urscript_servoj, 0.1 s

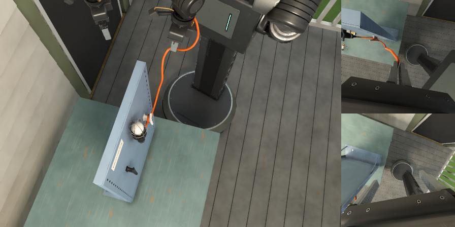R joints 157 35 -131 119 -73 49 -157, 399 -298 1355, -5 -2 -100, -67 -74 5, 110. L joints 145 5 -92 105 -71 44 124, 379 -12 1406, 14 -9 -99, -96 -26 -11, 6. Torso joints 875. Camera 861 269 2233, -31 -19 -93, -53 85 0
servoj([2.7323, 0.6143, -2.2786, 2.0721, -1.2713, 0.8568, -2.7415]) # right
rq_move(0) # right
servoj([2.5298, 0.0881, -1.6103, 1.8291, -1.2322, 0.7662, 2.1695]) # left
rq_move(241) # left
set_torso([0.875])

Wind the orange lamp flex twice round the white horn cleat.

servoj([2.7317, 0.6135, -2.2750, 2.0756, -1.2688, 0.8564, -2.7341]) # right
servoj([2.5861, 0.0451, -1.7178, 1.6503, -1.2534, 0.7588, 1.9650]) # left
rq_move(255) # left
